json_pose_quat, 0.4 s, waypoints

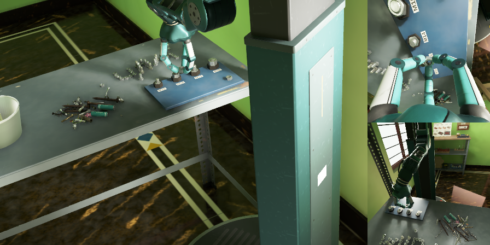R 338 -181 758, 0 1 -100, -24 97 1, 18, tips 0 -18 152, 15 9 152, -15 9 152. Base. Camera -648 1034 1566, 54 -65 -54, -81 -57 -12
{"arm": {"position": [0.338, -0.181, 0.758], "rotation": [0.000, 0.123, -0.992, -0.004], "gripper": 0.018, "thumb": [0.000, -0.018, 0.152], "index": [0.015, 0.009, 0.152], "middle": [-0.015, 0.009, 0.152]}, "base": [0.000, 0.000, 0.000]}

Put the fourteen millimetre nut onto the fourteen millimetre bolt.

{"arm": {"position": [0.335, -0.226, 0.757], "rotation": [0.001, 0.264, -0.964, -0.001], "gripper": 0.003, "thumb": [0.000, -0.014, 0.151], "index": [0.010, 0.006, 0.150], "middle": [-0.010, 0.006, 0.150]}}
